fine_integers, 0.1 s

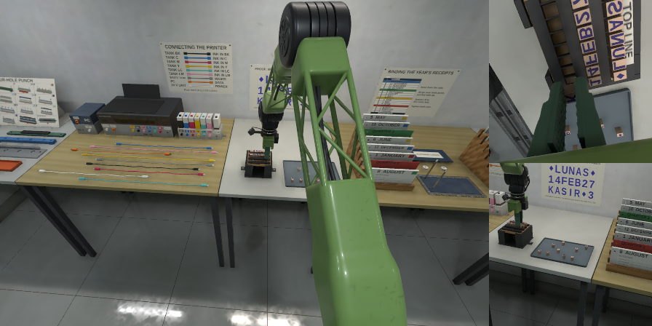R 894 157 104, 0 0 -100, 100 -1 0, 13. Base. Camera 24 201 794, 76 5 -64, 7 -100 0
89432,15706,10351,-22284,-22078,16,1271,0,0,0

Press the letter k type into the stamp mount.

89429,15655,9128,-22283,-22078,18,0,0,-3,0
